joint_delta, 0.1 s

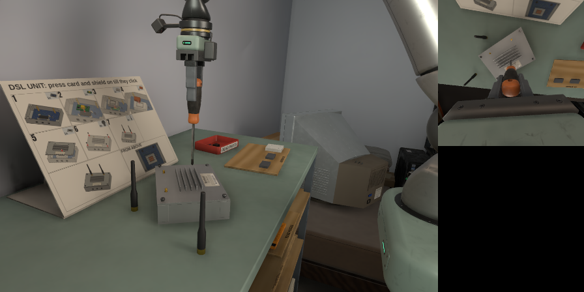R joints 22 26 40 90 -17 71 9, 557 67 248, 0 0 -100, 21 -98 0, 31. Torso joints 476. Base. Camera 228 651 322, 39 -88 -28, -91 -42 4

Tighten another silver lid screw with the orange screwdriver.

R514522563495463511278491
